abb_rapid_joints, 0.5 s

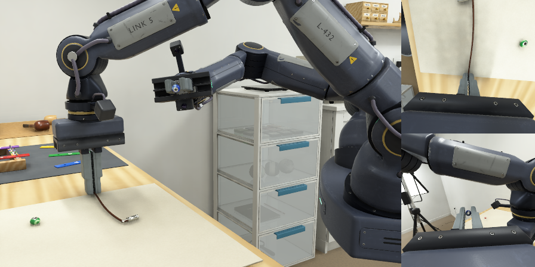R joints -1 72 54 82 50 35 65, 435 275 188, -20 97 12, 97 21 -12, 13. L joints -4 44 -25 68 -3 66 122, 574 333 14, 0 0 -100, 71 71 -1, 2. Torso joints 380. Camera 216 897 230, 27 -94 -19, -96 -27 -1
T_ROB_R: MoveAbsJ [-0.7,72.0,53.9,81.9,50.0,34.9,65.0], vmax, fine, tool0;
T_ROB_R: g_MoveTo 13.4;
T_ROB_L: MoveAbsJ [-3.9,43.6,-24.6,67.9,-2.9,66.5,122.2], vmax, fine, tool0;
T_ROB_L: g_MoveTo 2.2;
Set_torso [379.9];

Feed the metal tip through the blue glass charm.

T_ROB_R: g_MoveTo 10.2;
T_ROB_L: MoveAbsJ [-4.7,42.2,-24.8,66.2,-3.1,69.6,122.4], vmax, fine, tool0;
T_ROB_L: g_MoveTo 0.3;
